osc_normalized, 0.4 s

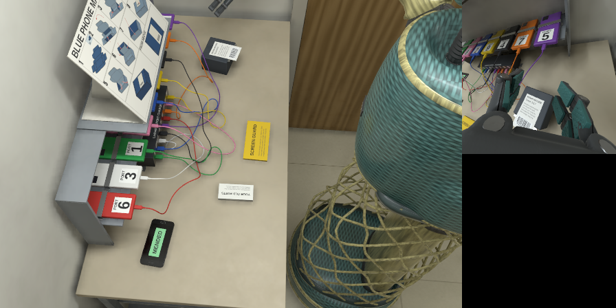R 805 -448 215, 54 55 -64, 20 -82 -54, 66. Base. Camera 298 850 1396, 17 -50 -85, -95 -33 0

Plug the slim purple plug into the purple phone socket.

[-0.298, -0.076, 0.122, -0.201, -0.053, 0.001, -0.18, 0.000, 0.000, 0.000]
